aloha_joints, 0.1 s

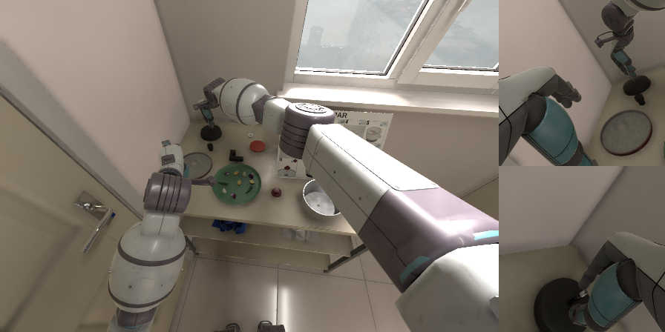R joints 86 -1 -84 37 65 -43 15, 941 145 901, 1 0 -100, 89 46 1, 16, tips 21 33 153, 23 83 155, 8 55 93. L joints 12 13 -16 139 -24 -84 33, 557 201 1009, 40 14 -91, -85 -30 -42, 119, tips 21 14 152, 30 -130 154, 6 -130 154. Torso joints 539. Base. Camera 142 -6 1512, 63 -5 -78, -7 -100 0
[0.214, 0.227, -0.280, 2.430, -0.427, -1.457, 0.576, 1.00, 0.021, 0.014, 0.152, 0.030, -0.130, 0.154, 0.006, -0.130, 0.154, 1.499, -0.017, -1.470, 0.639, 1.136, -0.750, 0.266, 0.13, 0.021, 0.033, 0.153, 0.023, 0.083, 0.155, 0.008, 0.055, 0.093, 0.539, 0.000, 0.000, 0.000]

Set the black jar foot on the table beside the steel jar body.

[0.214, 0.227, -0.280, 2.430, -0.427, -1.458, 0.576, 1.00, 0.021, 0.013, 0.152, 0.030, -0.130, 0.154, 0.006, -0.130, 0.154, 1.499, -0.017, -1.470, 0.639, 1.136, -0.750, 0.266, 0.08, 0.021, 0.039, 0.153, 0.023, 0.079, 0.155, 0.008, 0.055, 0.093, 0.539, 0.000, 0.000, 0.000]
